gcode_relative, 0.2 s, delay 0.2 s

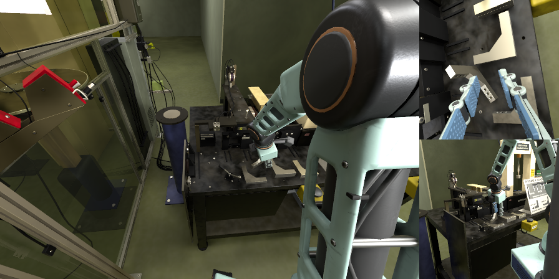R 534 38 84, 42 -24 -88, -86 -41 -30, 37. Base. Camera 2 156 610, 74 19 -65, 25 -97 0

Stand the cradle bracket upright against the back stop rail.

G91 G1 X7.6 Y8.2 Z-0.6 A-6.8 B0.0 C4.4 S37.5
